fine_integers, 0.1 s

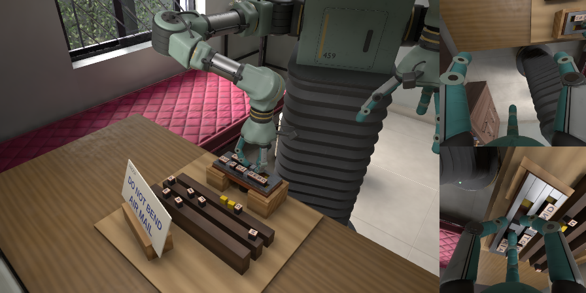R 385 -192 109, 2 -3 -100, 89 -46 3, 26, tips 0 -19 147, 19 11 147, -20 11 147. L 462 110 344, 0 0 -100, 0 -100 0, 142, tips 0 82 147, 71 -41 147, -71 -41 147. Base. Camera 1075 -83 659, -78 -24 -58, -30 95 0
38550,-19228,10893,26568,16069,41,2640,0,-1879,14687,1933,1099,14725,-1985,1076,14690,46229,11047,34432,-31414,-35,35,14210,0,8201,14656,7110,-4105,14652,-7109,-4104,14653,0,0,0

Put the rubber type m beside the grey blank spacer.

39866,-18904,12427,26465,16247,40,2641,0,-1889,14687,1939,1117,14721,-1995,1095,14686,46223,11050,34437,-31406,-34,48,14210,0,8202,14656,7110,-4105,14652,-7109,-4104,14653,-4,3,0
